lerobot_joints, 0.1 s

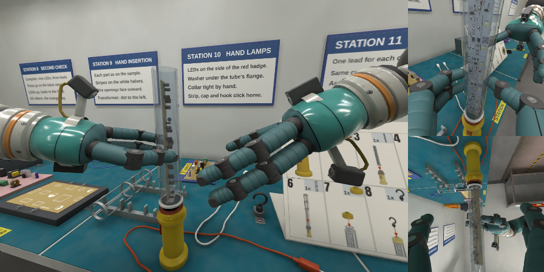R joints 52 67 -43 130 82 -37 -95, 399 -37 209, 26 83 -50, -95 30 0, 126, tips 0 -75 145, 12 74 147, -12 74 147. L joints 36 64 -35 124 -81 24 -123, 429 61 211, 34 -91 -24, -94 -35 1, 31, tips 0 25 145, 12 -24 146, -12 -24 146. Torso joints 476. Base. Camera 201 -1 284, 98 -1 -20, -1 -100 0
{"right_j1.pos": 51.7, "right_j2.pos": 66.6, "right_j3.pos": -43.5, "right_j4.pos": 130.4, "right_j5.pos": 82.0, "right_j6.pos": -37.2, "right_j7.pos": -95.2, "right_grip.pos": 100, "right_thumb_x.pos": 0.0, "right_thumb_y.pos": -74.8, "right_thumb_z.pos": 145.5, "right_index_x.pos": 11.5, "right_index_y.pos": 74.1, "right_index_z.pos": 146.8, "right_middle_x.pos": -11.5, "right_middle_y.pos": 74.2, "right_middle_z.pos": 146.6, "left_j1.pos": 35.9, "left_j2.pos": 63.5, "left_j3.pos": -34.5, "left_j4.pos": 124.2, "left_j5.pos": -80.6, "left_j6.pos": 24.0, "left_j7.pos": -123.0, "left_grip.pos": 25, "left_thumb_x.pos": 0.0, "left_thumb_y.pos": 24.7, "left_thumb_z.pos": 145.0, "left_index_x.pos": 11.5, "left_index_y.pos": -23.6, "left_index_z.pos": 146.0, "left_middle_x.pos": -11.5, "left_middle_y.pos": -23.8, "left_middle_z.pos": 146.1, "t1.pos": 476.2, "forward.pos": 0.0, "left.pos": 0.0, "turn_left.pos": 0.0}

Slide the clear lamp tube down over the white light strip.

{"right_j1.pos": 51.7, "right_j2.pos": 66.6, "right_j3.pos": -43.5, "right_j4.pos": 130.5, "right_j5.pos": 82.0, "right_j6.pos": -37.2, "right_j7.pos": -95.2, "right_grip.pos": 100, "right_thumb_x.pos": 0.0, "right_thumb_y.pos": -75.5, "right_thumb_z.pos": 145.4, "right_index_x.pos": 11.5, "right_index_y.pos": 73.7, "right_index_z.pos": 146.9, "right_middle_x.pos": -11.5, "right_middle_y.pos": 74.1, "right_middle_z.pos": 146.7, "left_j1.pos": 35.2, "left_j2.pos": 63.0, "left_j3.pos": -34.6, "left_j4.pos": 123.7, "left_j5.pos": -80.4, "left_j6.pos": 24.0, "left_j7.pos": -124.3, "left_grip.pos": 13, "left_thumb_x.pos": 0.0, "left_thumb_y.pos": 0.4, "left_thumb_z.pos": 135.8, "left_index_x.pos": 11.5, "left_index_y.pos": -3.0, "left_index_z.pos": 138.3, "left_middle_x.pos": -11.5, "left_middle_y.pos": -4.8, "left_middle_z.pos": 139.5, "t1.pos": 476.3, "forward.pos": 0.1, "left.pos": 0.1, "turn_left.pos": 0.0}
